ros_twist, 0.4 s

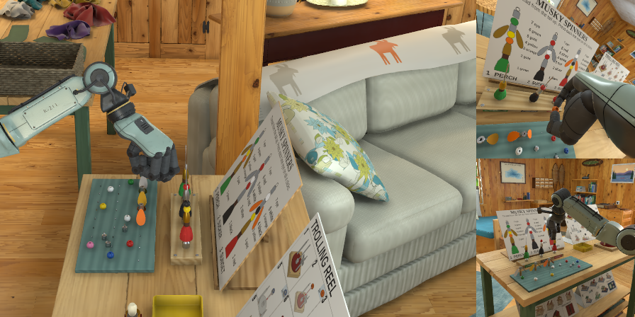R 699 -135 1023, 0 -1 -100, 63 -78 0, 3, tips 22 39 128, 24 69 130, 8 53 81, -13 50 72. Camera 200 -1578 1865, 39 80 -45, 91 -42 5

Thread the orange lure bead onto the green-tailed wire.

twist: {linear: {x: 0.100, y: 0.092, z: 0.091}, angular: {x: 0.01, y: -0.01, z: 0.67}}
gripper: {position: 0.000}
thumb: {thumb_x: 0.000, thumb_y: 0.000, thumb_z: 0.000}
index: {index_x: 0.000, index_y: 0.000, index_z: 0.000}
middle: {middle_x: 0.000, middle_y: 0.000, middle_z: 0.000}
ring: {ring_x: 0.000, ring_y: 0.000, ring_z: 0.000}
